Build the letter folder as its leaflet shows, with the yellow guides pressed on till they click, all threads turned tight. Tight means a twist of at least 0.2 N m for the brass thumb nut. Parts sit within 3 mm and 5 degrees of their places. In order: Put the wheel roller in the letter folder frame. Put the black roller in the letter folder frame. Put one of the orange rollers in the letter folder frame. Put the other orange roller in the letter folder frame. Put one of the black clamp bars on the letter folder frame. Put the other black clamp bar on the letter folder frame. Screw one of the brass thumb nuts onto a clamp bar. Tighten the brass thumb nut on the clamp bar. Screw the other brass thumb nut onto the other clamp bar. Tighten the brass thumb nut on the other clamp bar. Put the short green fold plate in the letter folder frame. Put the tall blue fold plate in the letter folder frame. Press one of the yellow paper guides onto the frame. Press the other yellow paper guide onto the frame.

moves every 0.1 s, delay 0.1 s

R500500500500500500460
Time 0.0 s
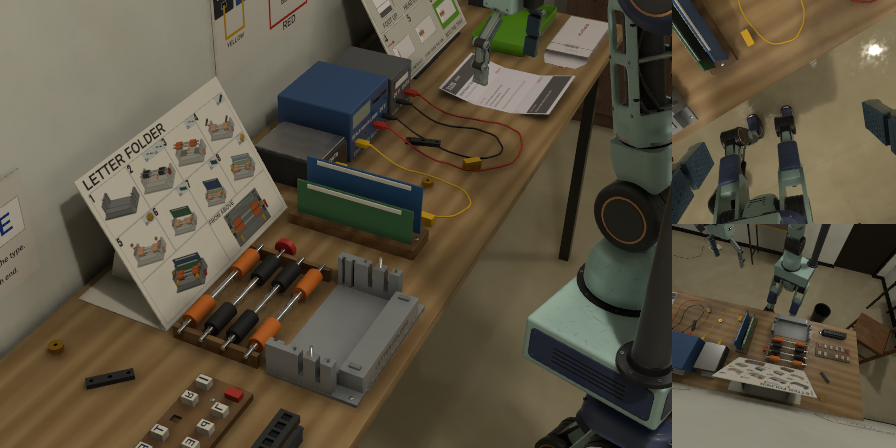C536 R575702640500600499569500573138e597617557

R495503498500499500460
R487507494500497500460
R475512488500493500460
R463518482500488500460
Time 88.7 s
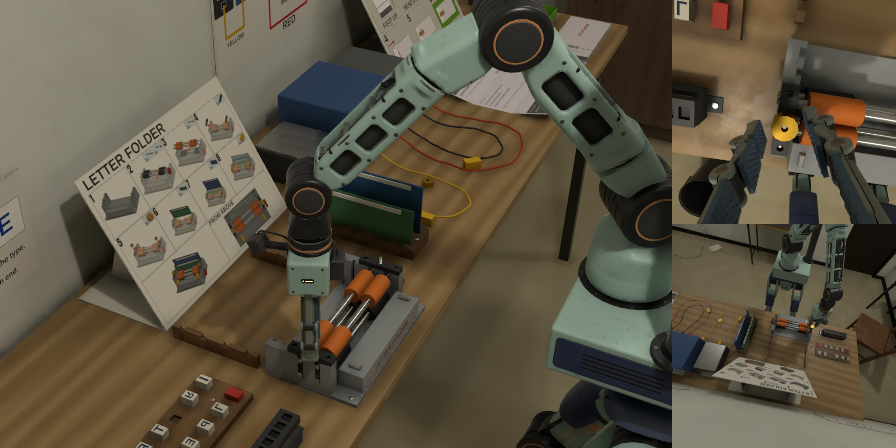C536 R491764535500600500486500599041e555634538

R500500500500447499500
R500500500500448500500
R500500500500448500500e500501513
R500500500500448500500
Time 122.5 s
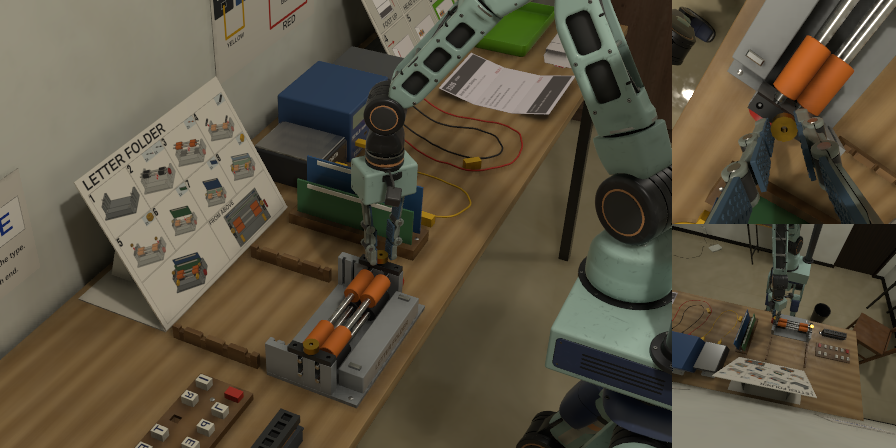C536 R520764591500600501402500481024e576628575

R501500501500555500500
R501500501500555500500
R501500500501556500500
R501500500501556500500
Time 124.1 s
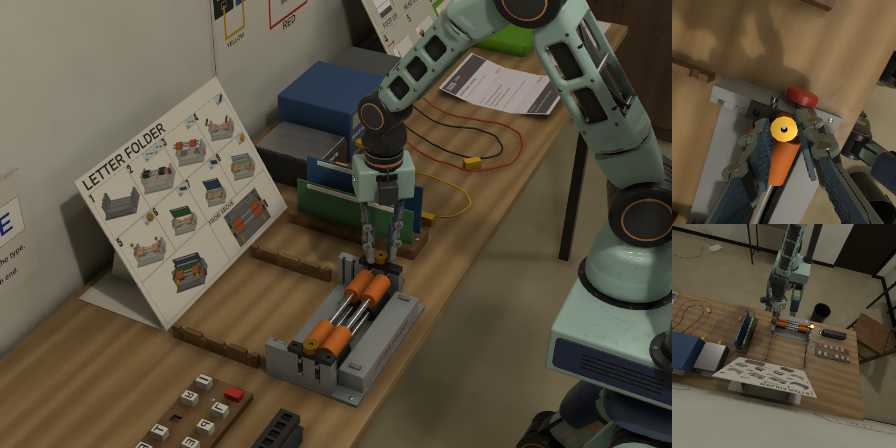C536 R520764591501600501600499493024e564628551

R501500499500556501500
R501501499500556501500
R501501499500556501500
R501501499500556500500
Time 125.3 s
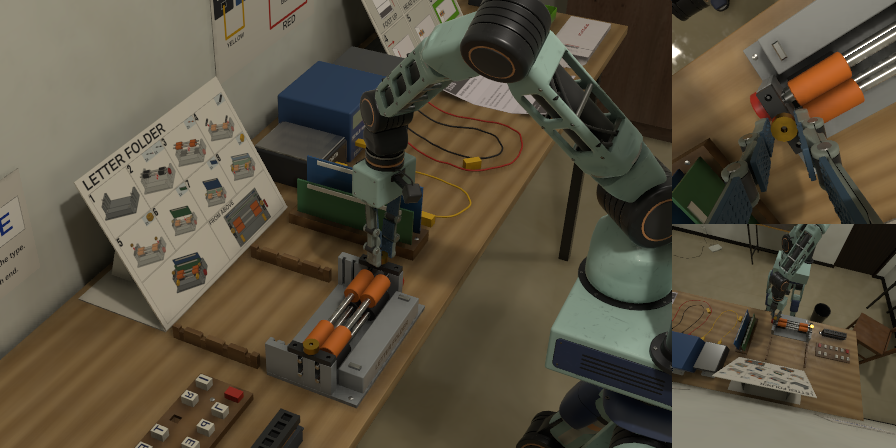C536 R520764591500600501428501431024e552636532

hold
R501501500500500500516
hold
hold
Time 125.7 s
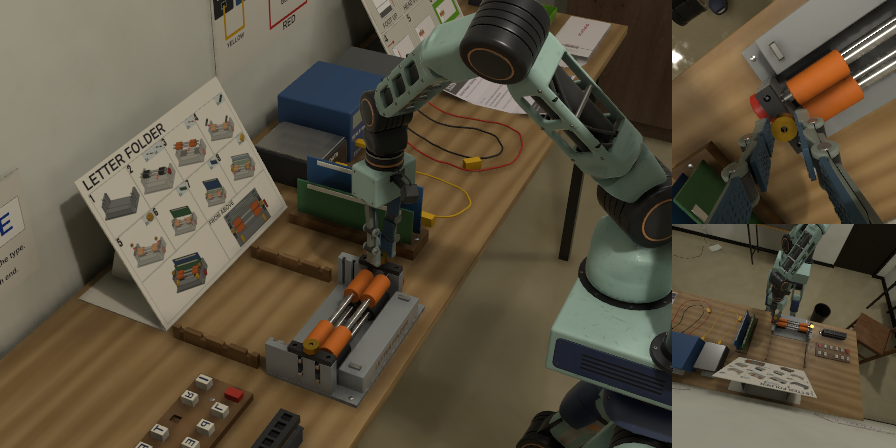C536 R521764591500600500427500432029e553636532

hold
R500500500500496500500
R500500500500477499500
R500500500500458499500
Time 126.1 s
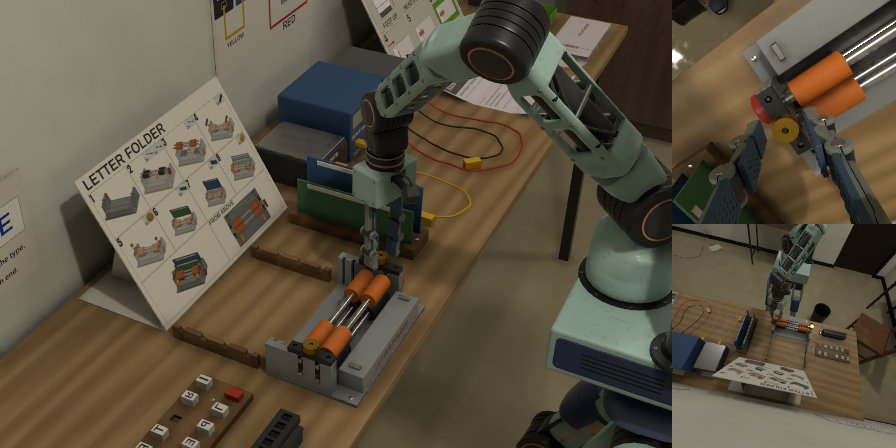C536 R521764591500600501432501427041e553636533

R499499501500449500500
R500499500500448500500
R500500500500448500500
R500500500500447500500
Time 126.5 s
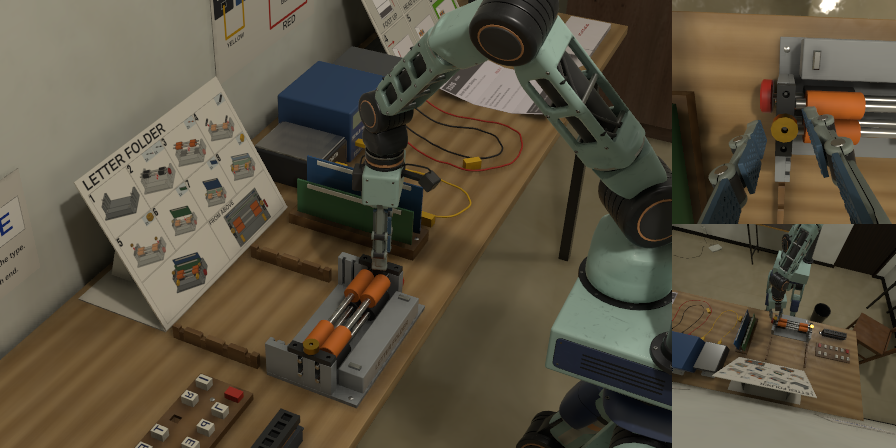C536 R521764591501600501502501400041e558632541

R500500500500447500500
R500500500500448499500
R500499500500448499500
R500499500500448500500
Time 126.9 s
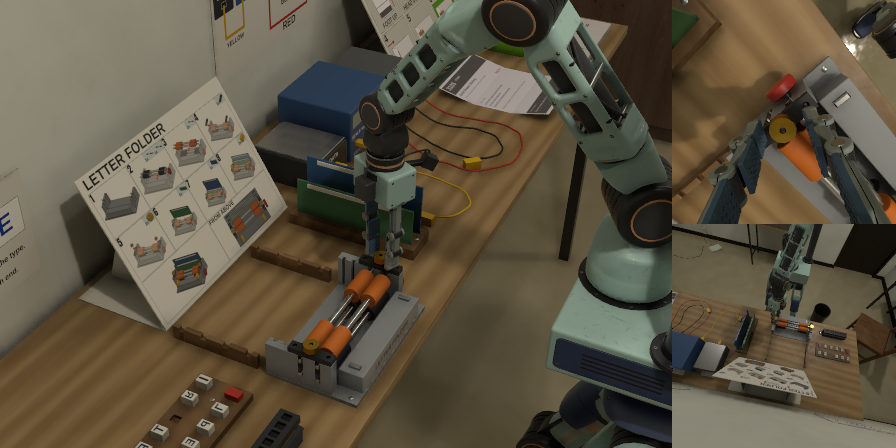C536 R520764591501600501573500432041e561629547

R500500500500448500500
R500500500500448499500
R500500500500448499500
R500500500499448499500
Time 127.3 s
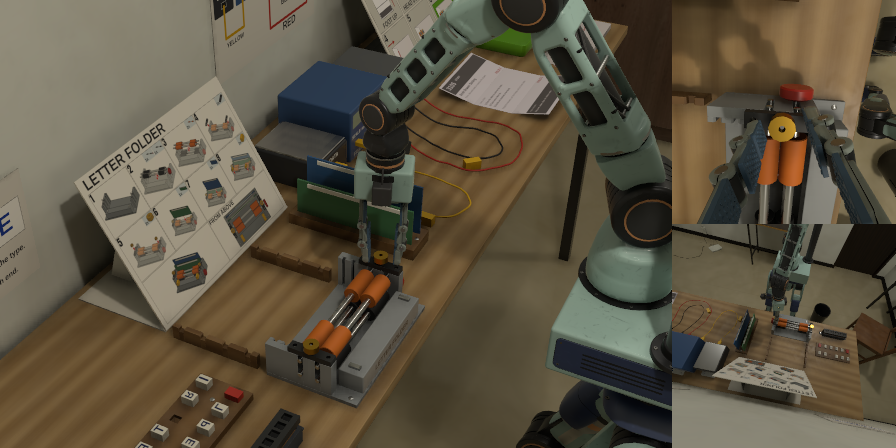C536 R521764591501600501600499505040e565627554

R500500500499448499500
R499500500500448500500
R500500500500448500500
R500500500500448499500
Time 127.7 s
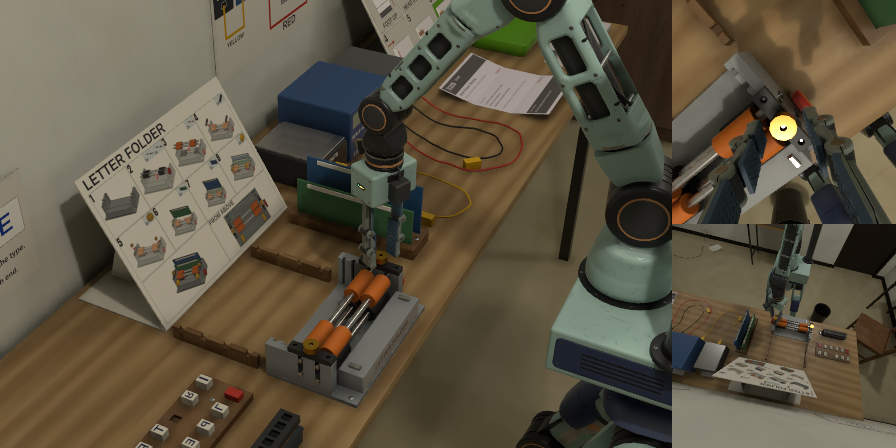C536 R520764591500600501565499576041e568627559

R500500501500449499500
R500500500500448500500
R500500500500448500500
R500500500500448499500
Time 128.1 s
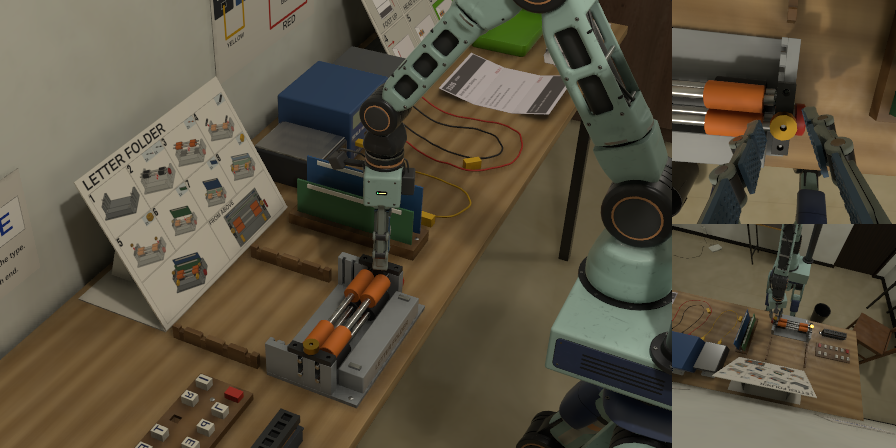C536 R520764591500600501492499600041e571627565

R500500500500448499500
R500500500500448499500
R500500500500448499500
R500500500500447499500
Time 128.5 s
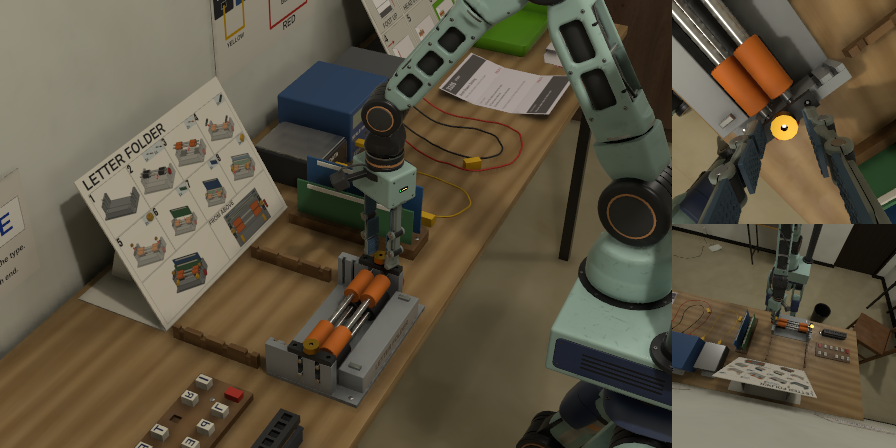C536 R521764591501600501430500571040e573627569

R500500500499448499500
R501500500499448500500
R500500500500449500500
R500500500500448500500e505502510
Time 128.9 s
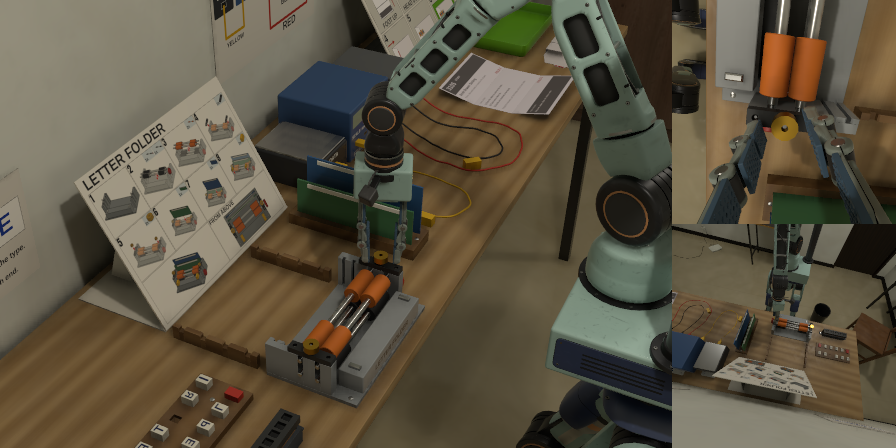C536 R521764591501600501401501489041e577628576

R500500500500447499500
R500500500500448499500
R500500500500448500500
R500500500500451500500
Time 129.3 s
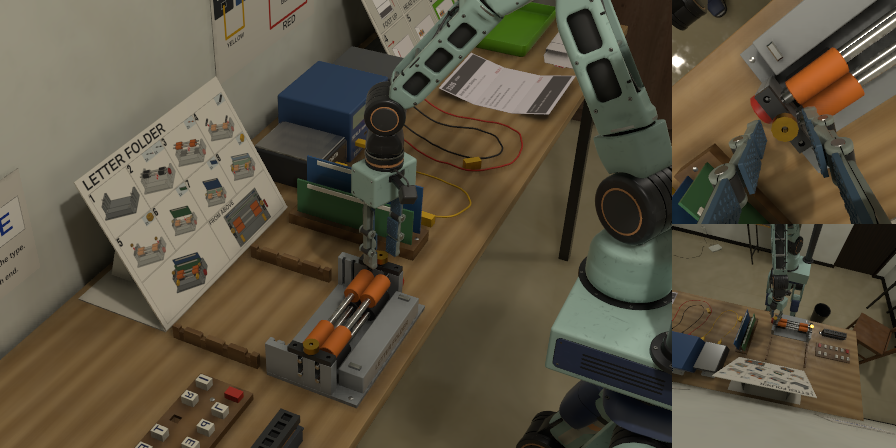C536 R520764591501600501439501421041e580630582

R500500500500470500500e507506514
R500500500500490500500
hold
hold
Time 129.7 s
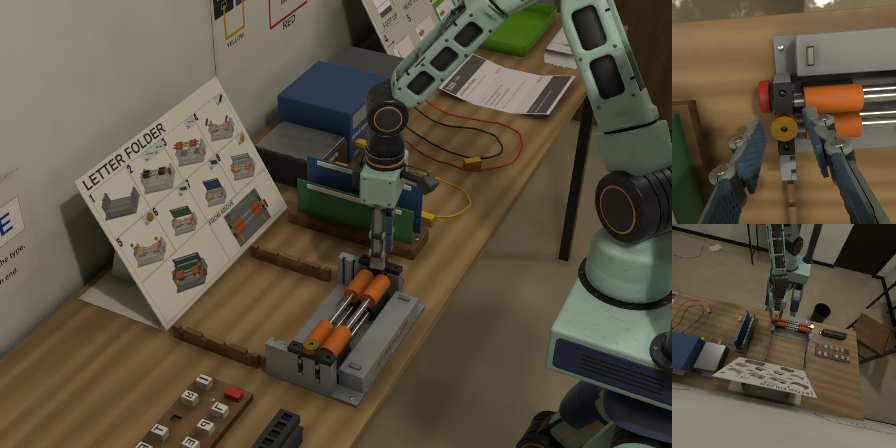C536 R521764591500600501472501404041e582631585

R500500500500500500460
hold
hold
hold
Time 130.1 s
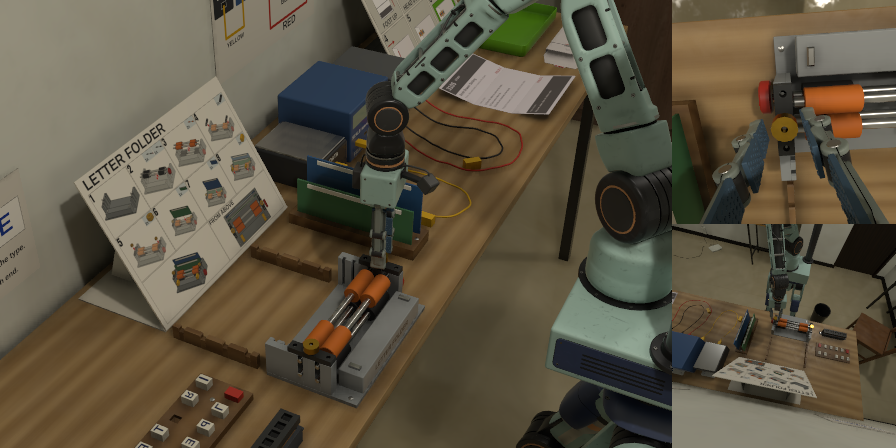C536 R520764591500600501472501404025e582631585

hold
hold
R500500500500504500500
R500501500500524500500
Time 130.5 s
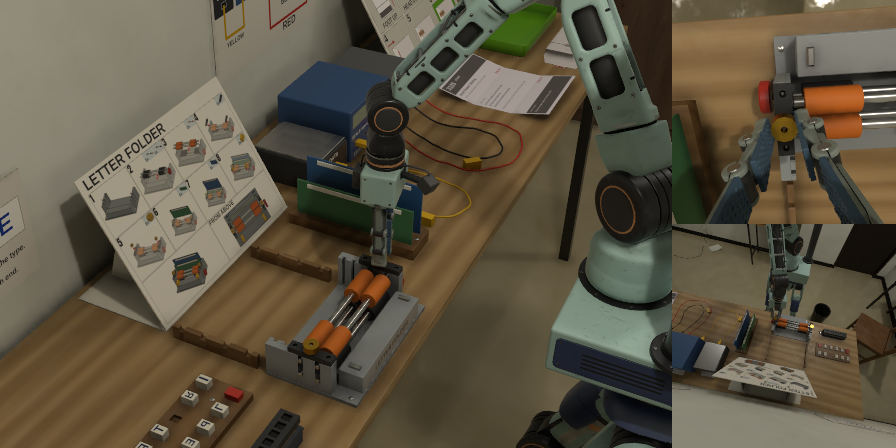C536 R520764591500600501472501404024e582631585

R500501500499545500500
R500501500500554501500
R500501501500555501500
R500501501500556500500
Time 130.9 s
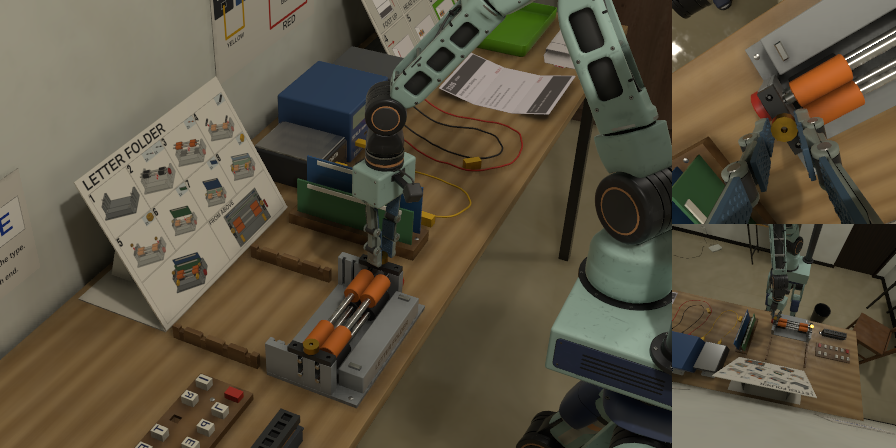C536 R520764591500600501418501442024e578629579

R500501501500556500500
R501501501500557500500
R501501501501556500500
R501501501501555500500
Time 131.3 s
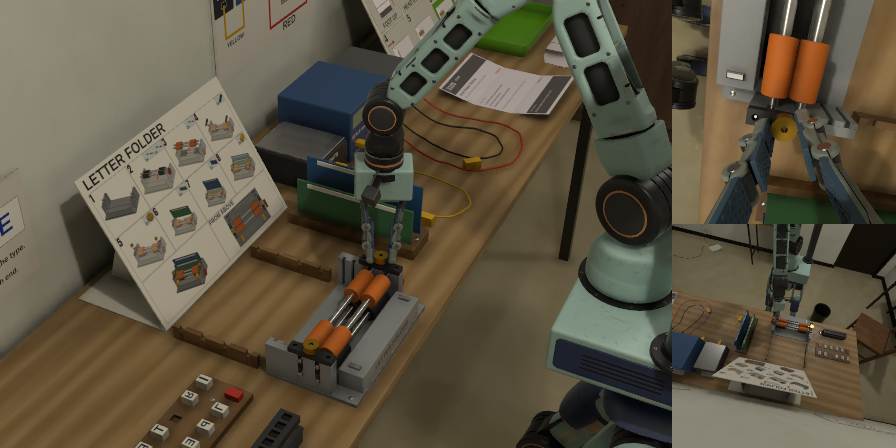C536 R520764591501600500403501524024e575628573

R501501501501556501500
R502501501500556501500
R502501501500556500500
R502501500500556500500
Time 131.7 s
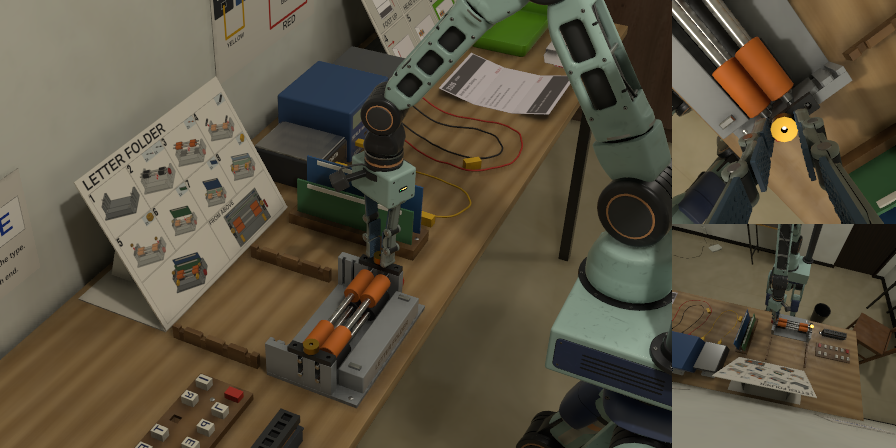C536 R520764591500600500454500589024e572627567

R502501500500555500500
R502501500500556500500
R502501500500555500500
R502501500500556500500
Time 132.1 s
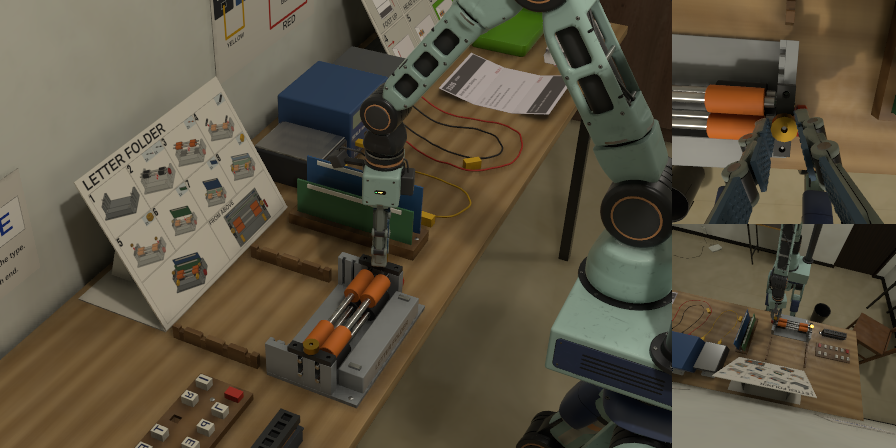C536 R520764591500600501536499593024e569627561

R502501499500556500500
R502501499500555500500
R502501499500556500500
R502501499499556500500
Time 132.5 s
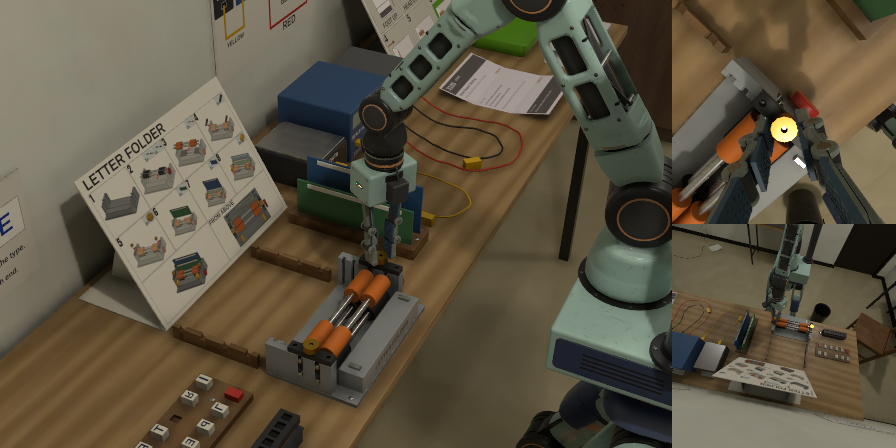C536 R520764591500600501594499534024e566627555

R502501499499555501500
R501501499500555501500
R501501499500555500500
R501501499500555500500
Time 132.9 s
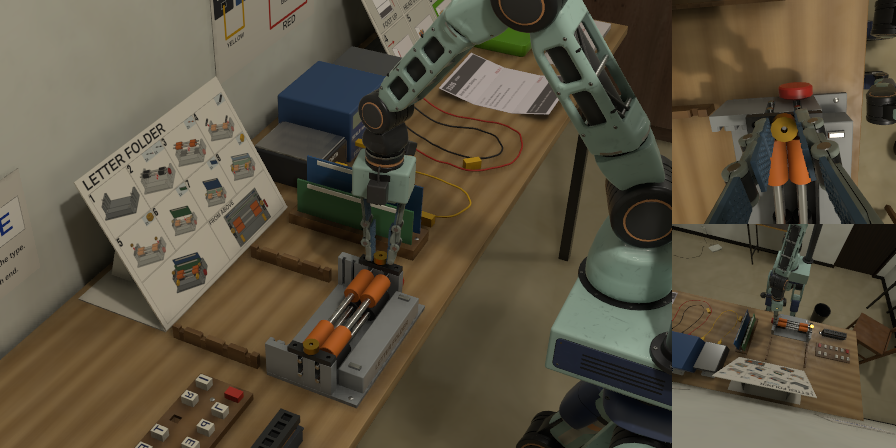C536 R520764591500600501592500461024e563628551

R501501499500556500500
R501501499500556500500e488507480
R500501499501556500500
R500502499501556500500
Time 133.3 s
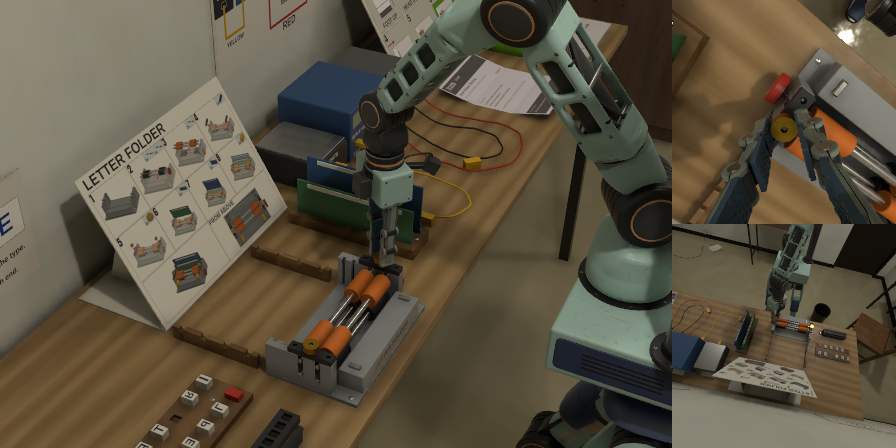C536 R520764591500600500532500405024e559630544

R500502499501555500500
R500502500501555500500
R500502500500552500500
R500502500500532500500
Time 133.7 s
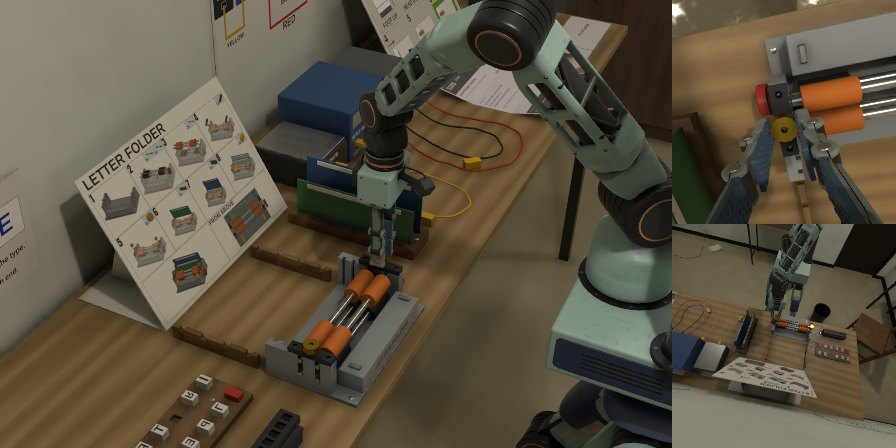C536 R520764591501600501442501419024e553635534

R501502500501511500500
hold
hold
R501502501500499500516
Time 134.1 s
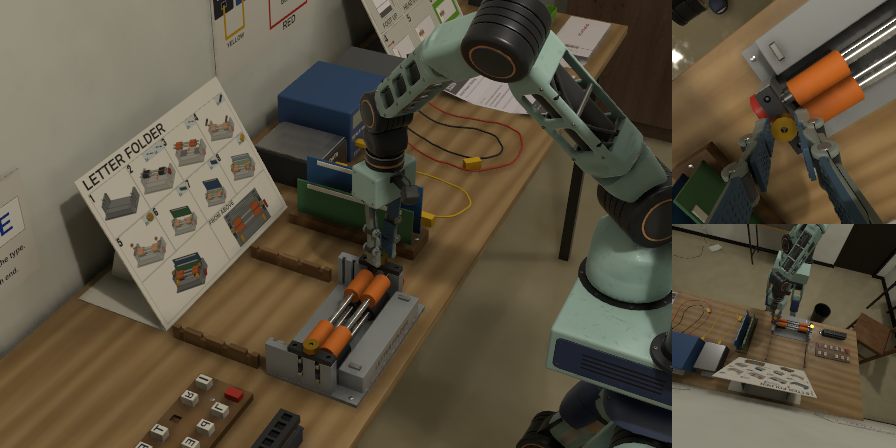C536 R520764591500600501427501432024e553636532

hold
R500501500
hold
R500500500500496499500
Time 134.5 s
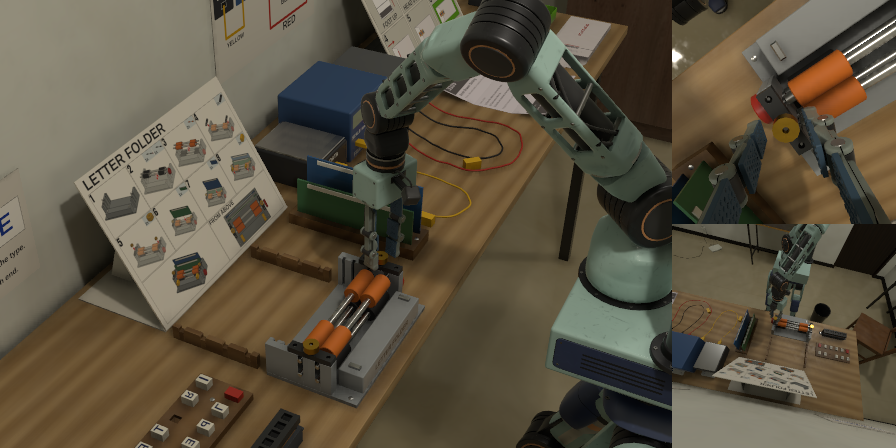C536 R521765591500600501427501431041e553636533

R500500501500477499500
R500500500500457500500
R500499500500447500500
R500499500500446499500
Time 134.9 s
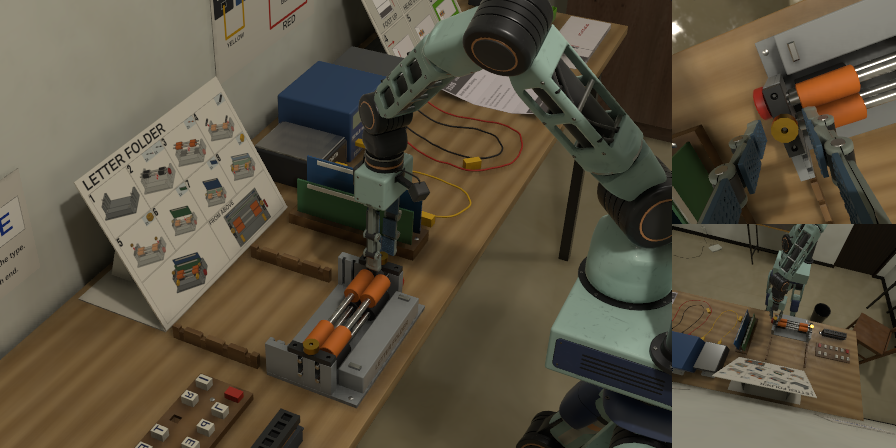C536 R521764591500600501464501407041e556633538

R499500500500447499500
R500500500500447500500
R500500500499446500500
R500500500499446499500
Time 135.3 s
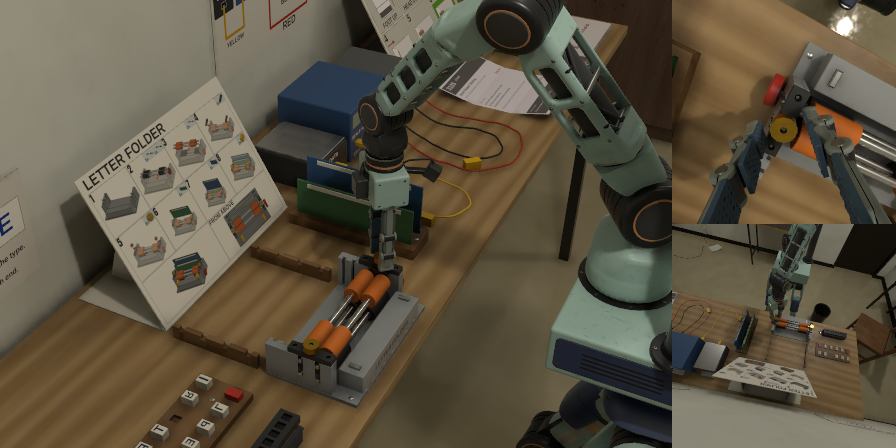C536 R520764591501600501534501406040e559631543

R500500500500447499500
R500500500500447500500
R500499500500446500500
R500499500500446499500
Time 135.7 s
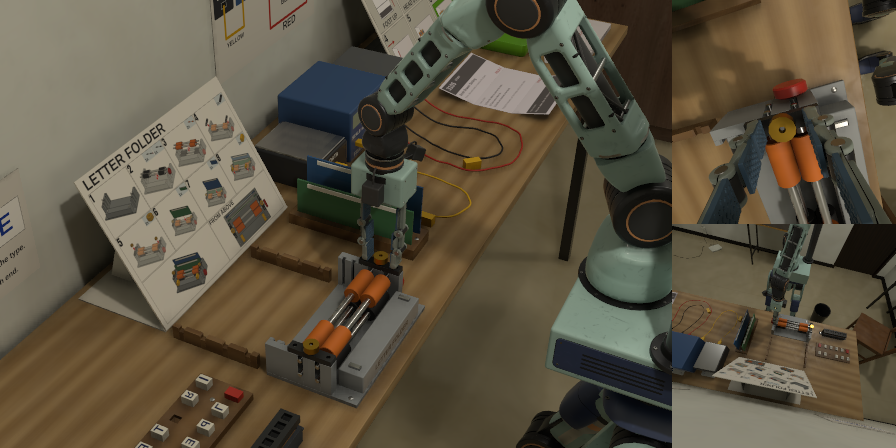C536 R520764591500600501596500471040e564628552

R500500500500447499500
R500500500500447500500
R500500500499446500500
R500500500500446499500
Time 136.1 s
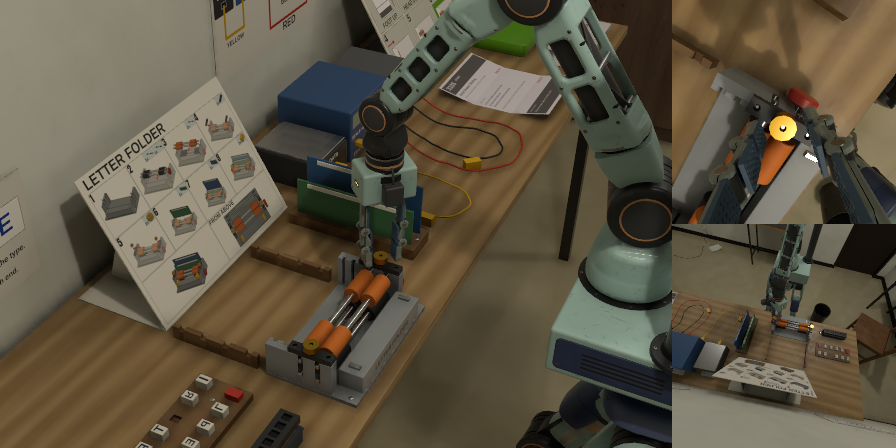C536 R521764591500600501586499550041e567627558

R500500501500447499500
R500500500500447499500
R500500500500446499500
R500500500500446499500
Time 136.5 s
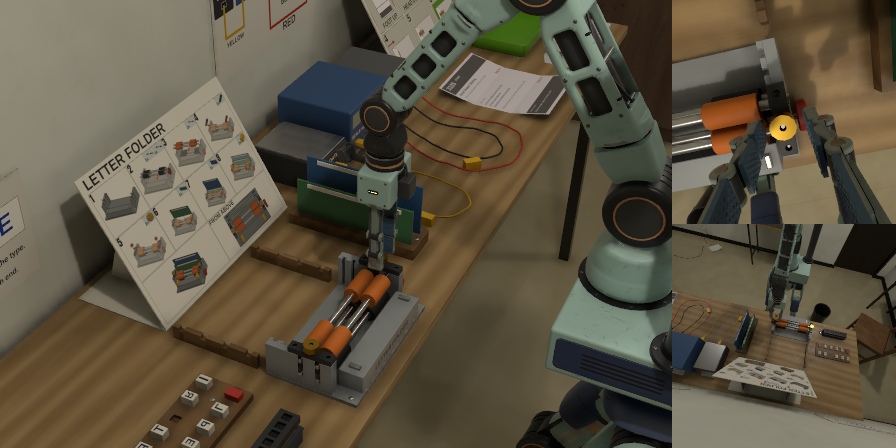C536 R520764591501600501521499598041e570627563

R500500500500447499500
R500500500499446500500
R500500500499446500500
R500500500500447499500
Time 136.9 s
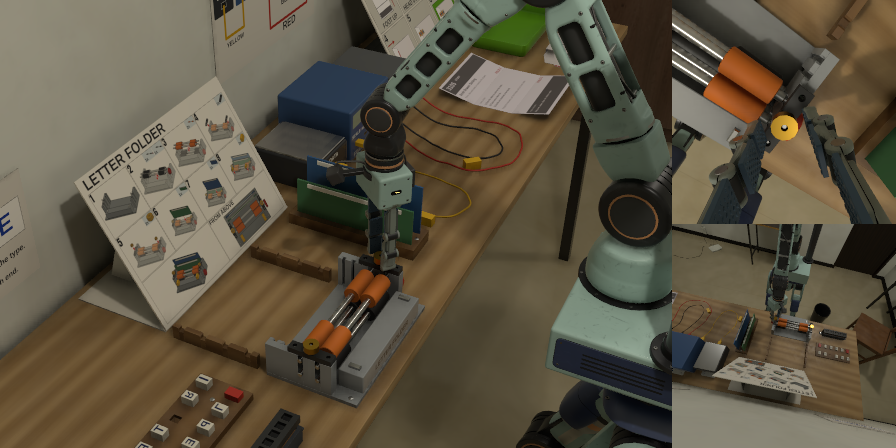C536 R520764591500600501443500582040e573627569

R500500500500446499500
R500500500500446500500
R501500500500446500500
R500500500500450499500
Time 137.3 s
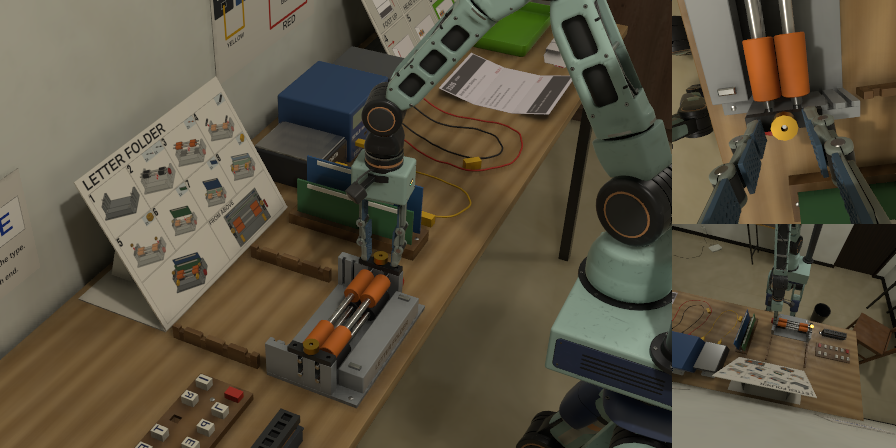C536 R520764591500600501401500514041e576628575

R500500500500470500500
R500501500500489500500
hold
R499500500
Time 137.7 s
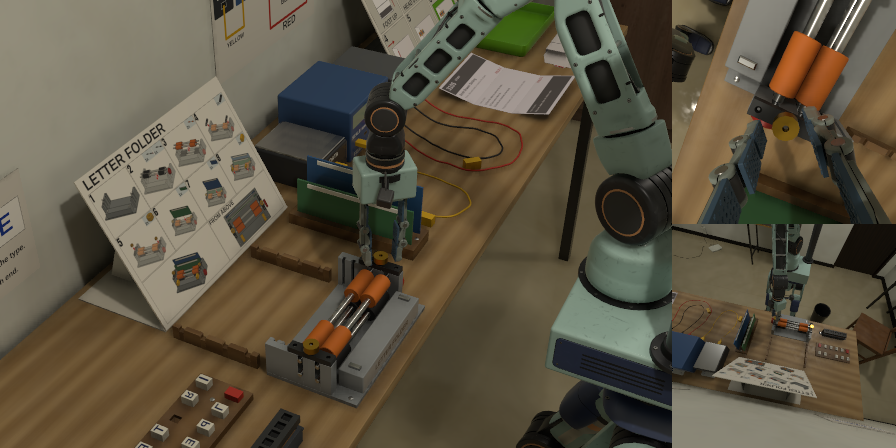C536 R521764591501600501403501476041e577629577

R500500500500501500460
R500500500
hold
hold
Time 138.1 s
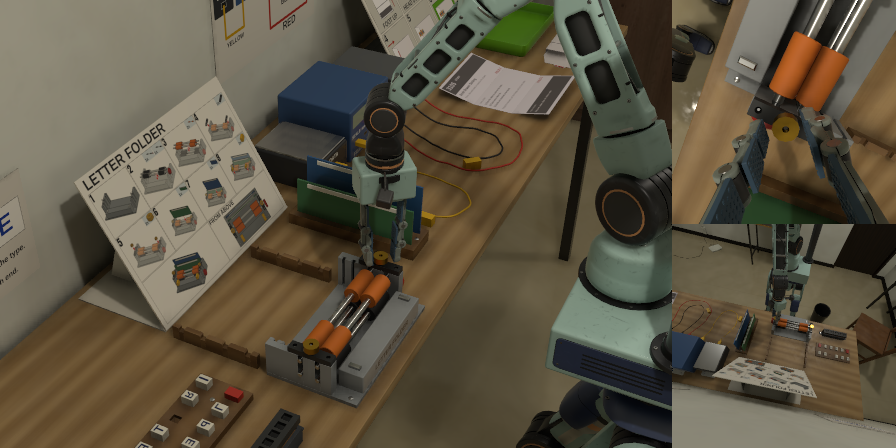C536 R520764591501600501403501477025e577629577

hold
hold
R501500500500504500500
R501500500500523500500
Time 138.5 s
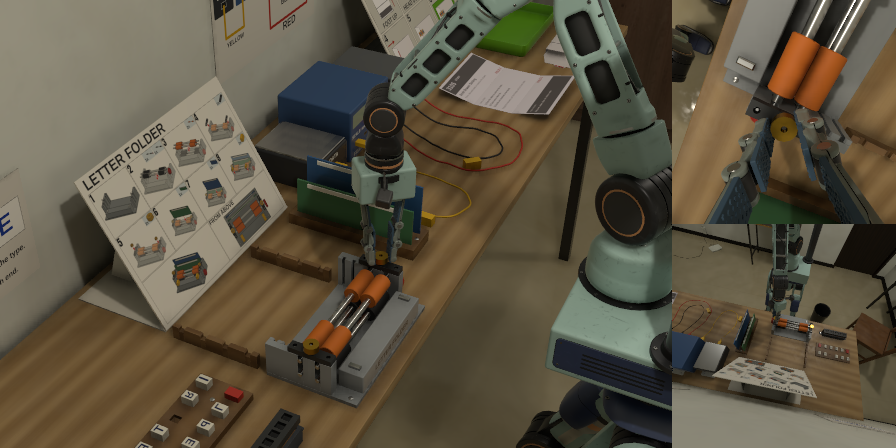C536 R520764591501600501403501477024e577629577

R501500500500544500500
R501500500500554501500
R501500500500556501500
R501500500500556501500
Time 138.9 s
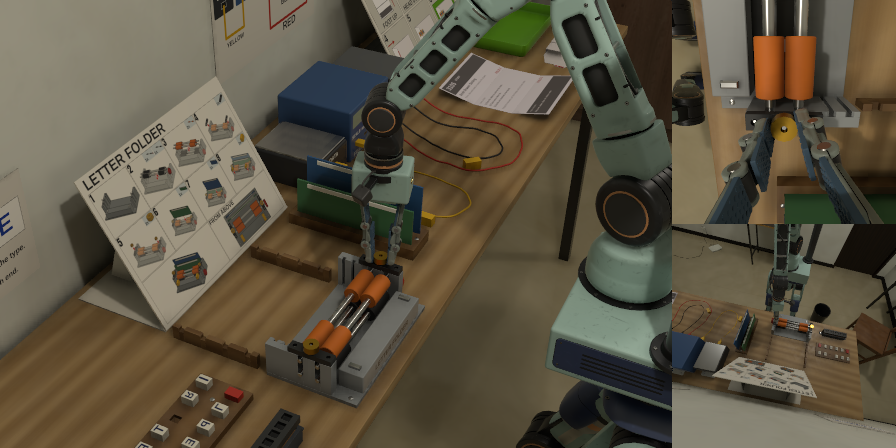C536 R520764591501600501409500540024e574628572

R501500500500557500500
R501500500500556500500
R501500500500556500500
R502500500500557500500
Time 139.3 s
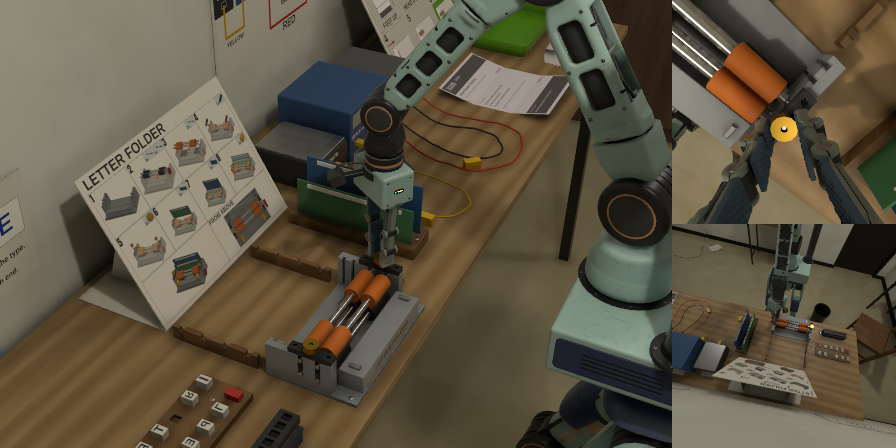C536 R520764591501600500469500595024e571627566

R502500500501557500500
R502500500501556500500
R502500500500556500500
R502500500500556500500
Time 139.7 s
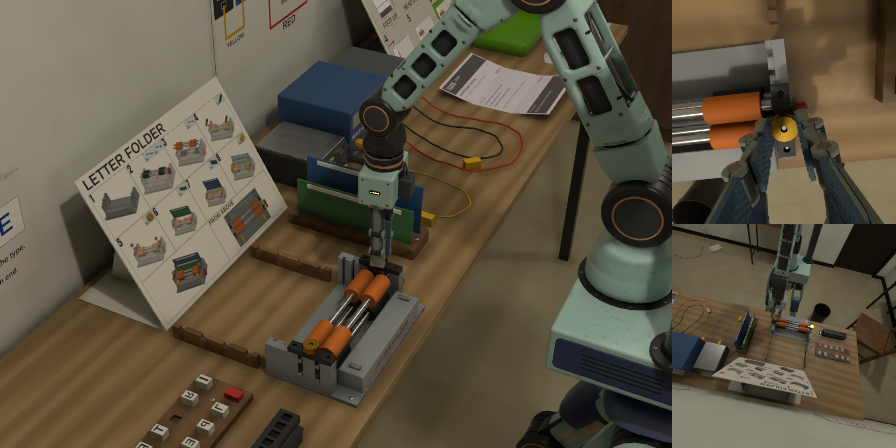C536 R520764591500600501551499586024e568627561

R501500499500556500500
R501500499500556501500
R501501499500556501500
R501501499500556500500e490503482
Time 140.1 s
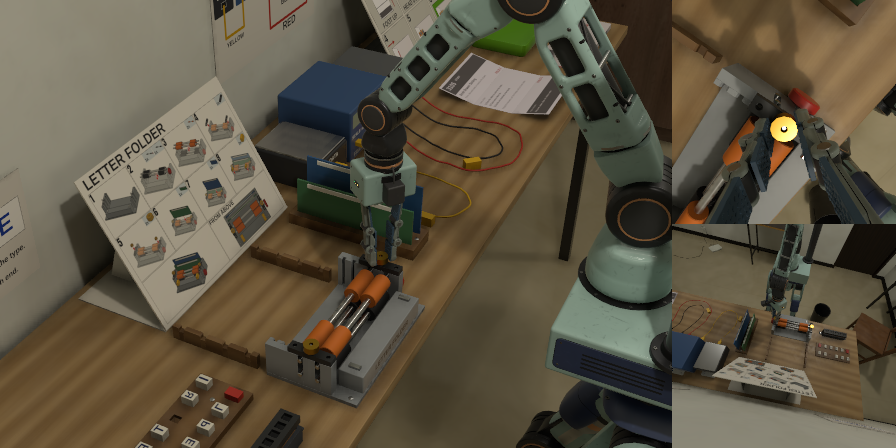C536 R520765591500600501598500519024e565628555

R501501499500557500500
R501501499500556500500
R501501499500555500500
R501501499501556501500
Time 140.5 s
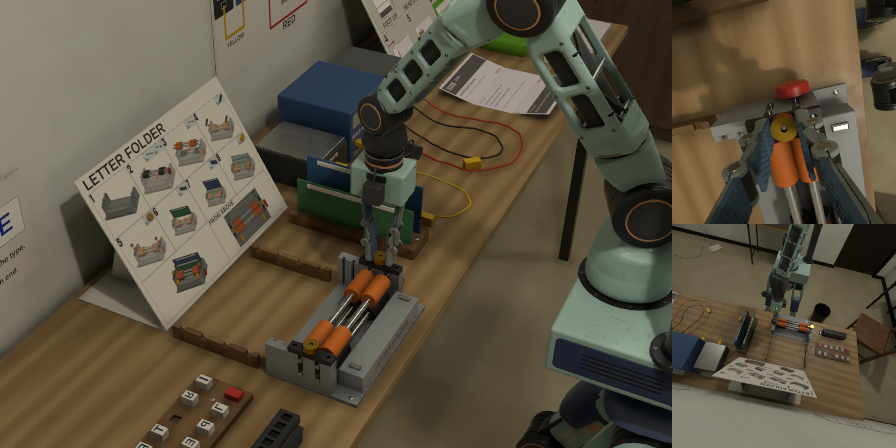C536 R520765591501600500579500439024e561630548

R501501499501556501500
R501501499500555500500
R501501500500552500500
R501501500500532500500
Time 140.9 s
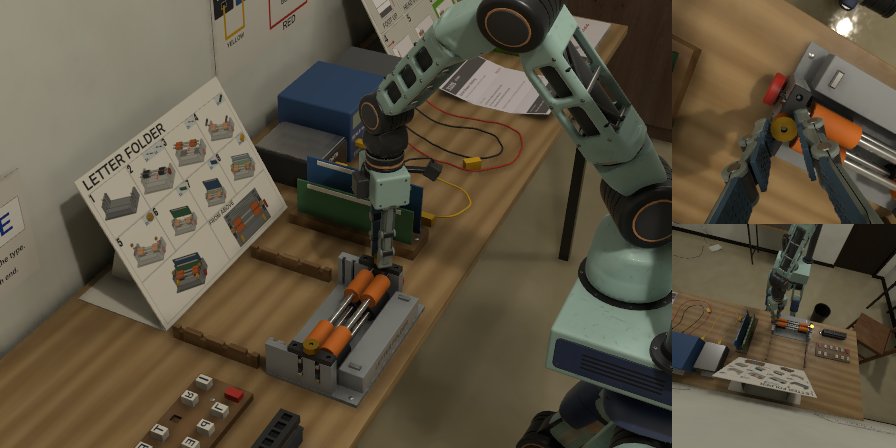C536 R520765591500600501508501400024e557632541

R501501500500512500500
hold
hold
R500501500500506499500
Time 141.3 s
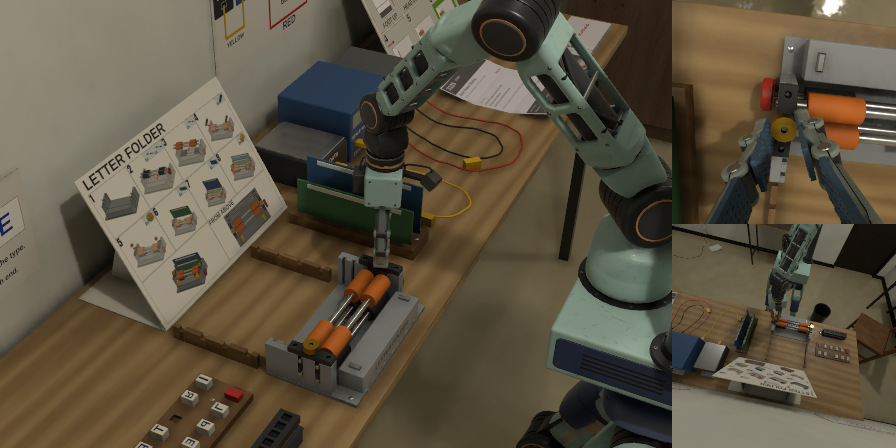C536 R520765591500600501489501401024e557632540

R500501500500510500500
R500501500501507500500
hold
hold
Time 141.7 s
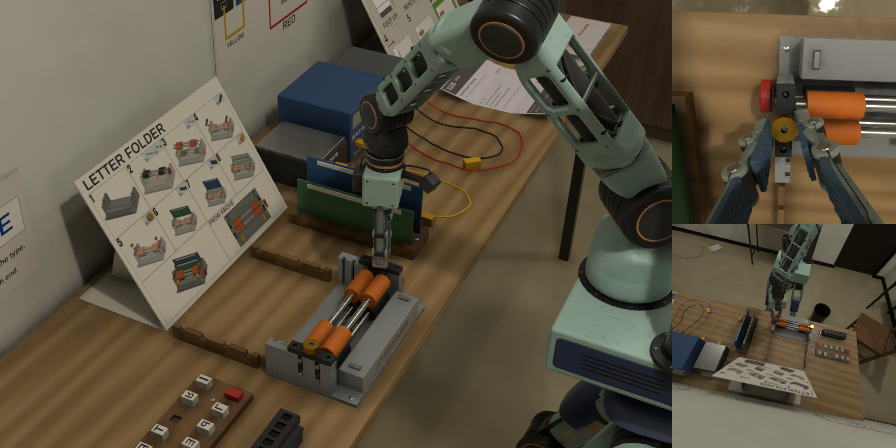C536 R520765591500600501481501402025e556633539

R500501500500506500500
R500501500500510500500
R500501500500508500500
hold
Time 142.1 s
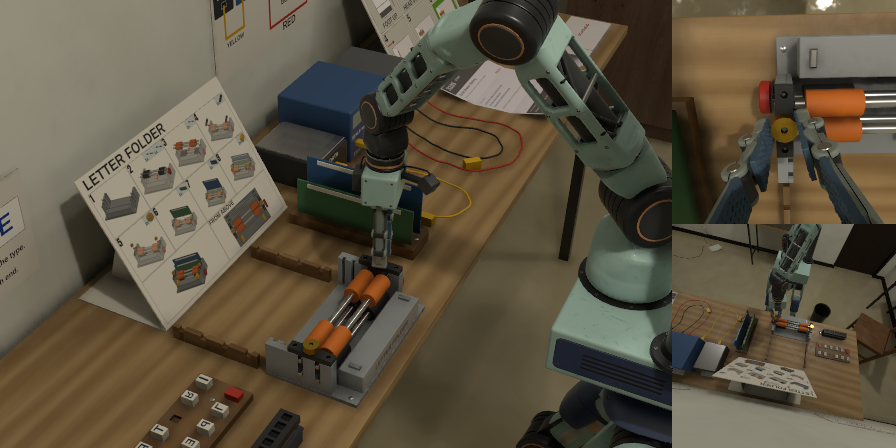C536 R520765591500600501473501404025e556633538

hold
R500501500500515500500
R500501500500527500500
R500500500500521500500
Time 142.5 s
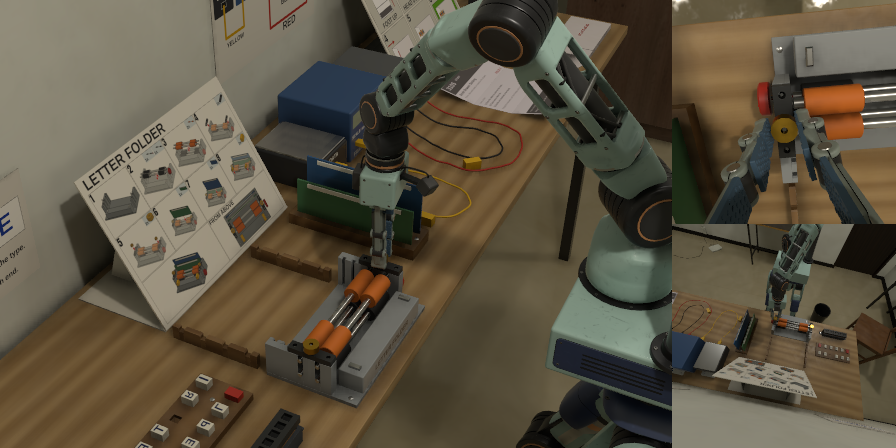C536 R521765591500600500459501409025e555634536

hold
hold
R500500501501505500500
R500500501501509500500
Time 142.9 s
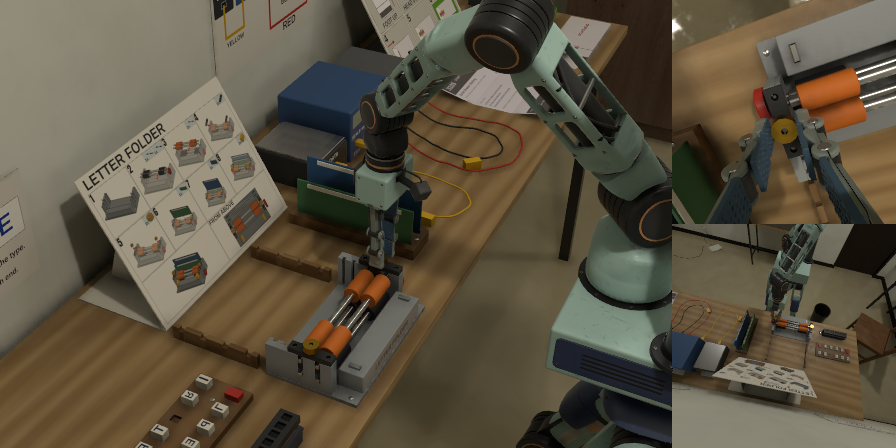C536 R521765591500600500447501415025e554635535

R500500501500507500500
hold
hold
R500500501501500500513
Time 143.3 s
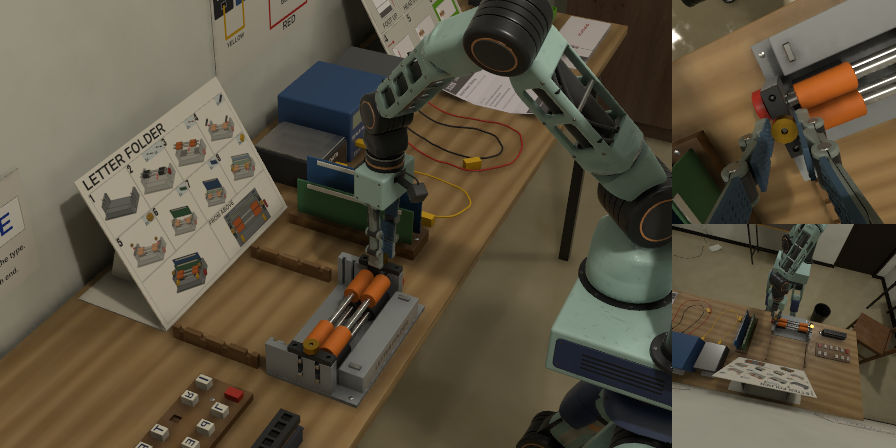C536 R521765591501600500441501419024e554635535

hold
hold
hold
hold
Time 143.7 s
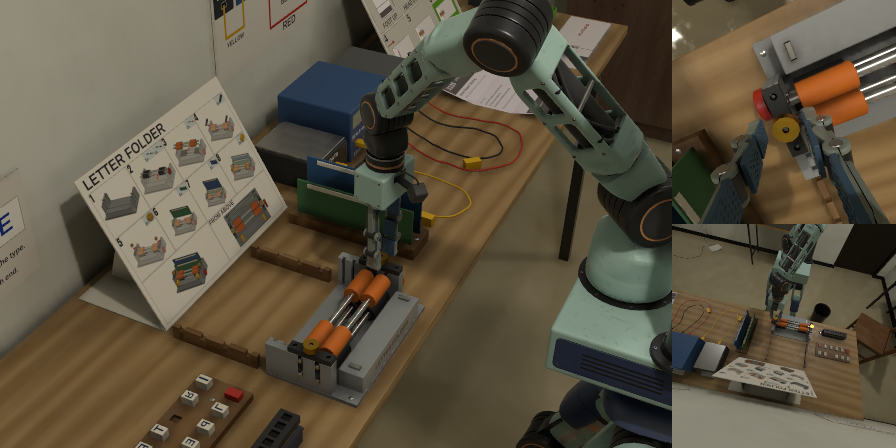C536 R521765591501600501441501420038e554635535

hold
R500491500500498500500
R500483500500493500500
R500485503500479500500
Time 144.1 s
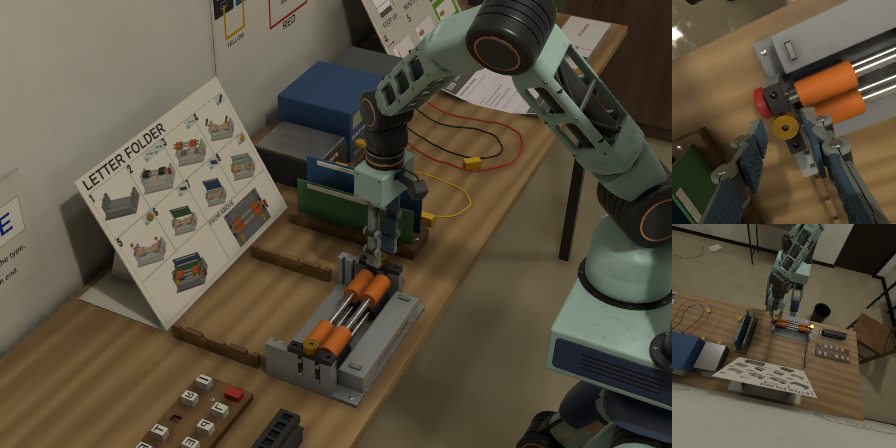C536 R521761591500600501444501417038e556633534

R500491507500466500500
R501493514500459499500
R502493519500456499500
R502493523500455500500
